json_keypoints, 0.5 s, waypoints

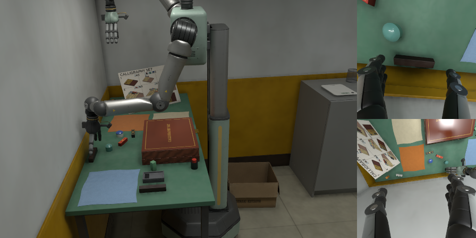R 475 -103 561, 0 0 -100, 0 100 0, 126, tips 0 -75 145, 23 74 147, 0 74 147, -23 74 147. L 574 276 76, 13 1 -99, -9 100 0, 126, tips 0 76 145, 23 -74 147, 0 -74 147, -23 -74 147. Base. Camera 79 1654 858, 2 -91 -42, -100 -1 -4
{"right": {"points": [475.6, -102.6, 680.9, 475.5, -175.7, 560.9, 475.5, -29.6, 560.9], "thumb": [0.0, -75.3, 145.1], "index": [23.0, 73.6, 146.7], "middle": [0.0, 73.6, 146.7], "ring": [-23.0, 73.6, 146.7]}, "left": {"points": [558.5, 275.0, 195.1, 567.3, 348.8, 75.9, 581.1, 203.4, 76.3], "thumb": [0.0, 75.7, 145.1], "index": [23.0, -73.9, 146.7], "middle": [0.0, -74.5, 146.5], "ring": [-23.0, -74.4, 146.8]}, "base": [0.0, 0.0, 0.000]}

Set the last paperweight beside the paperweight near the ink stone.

{"right": {"points": [475.0, -102.6, 681.2, 474.9, -175.7, 561.2, 474.9, -29.6, 561.2]}, "left": {"points": [564.2, 269.9, 193.2, 576.0, 343.4, 74.0, 585.5, 197.6, 74.6], "thumb": [0.0, 75.6, 145.2], "index": [23.0, -73.6, 146.8], "middle": [0.0, -74.4, 146.6], "ring": [-23.0, -74.3, 146.9]}, "base": [-0.1, 0.1, 0.000]}
